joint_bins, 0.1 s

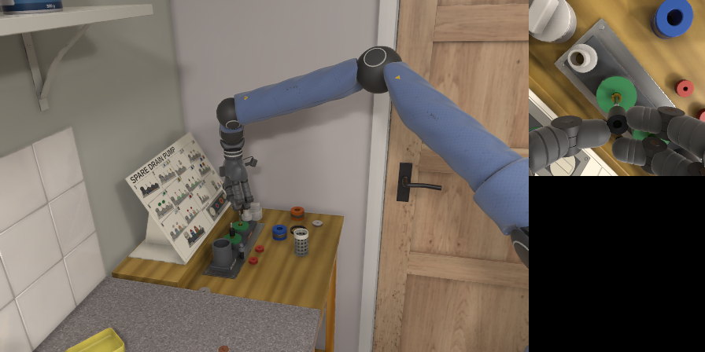R joints -29 124 -3 72 -63 39 -22, 641 -918 124, 1 0 -100, -37 93 0, 6, tips 0 -17 159, 15 17 160, -15 7 159. Torso joints 590. Base. Camera 701 365 795, -11 -91 -40, -99 14 -4

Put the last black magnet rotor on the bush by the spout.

127 127 128 128 129 127 128 0 128 128 128 128 128 128 128 128 128 128 128 128 128
